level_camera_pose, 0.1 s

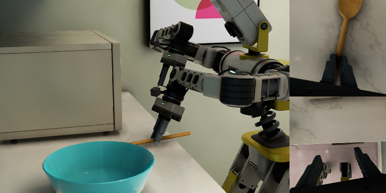R 74 322 1538, -33 93 -14, -41 0 91, 64. L 33 441 1283, -40 89 -22, -48 0 88, 10. Camera 465, 0 23 97, 100 1 0
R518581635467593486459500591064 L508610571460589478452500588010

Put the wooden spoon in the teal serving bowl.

L508603567461589478456503590000
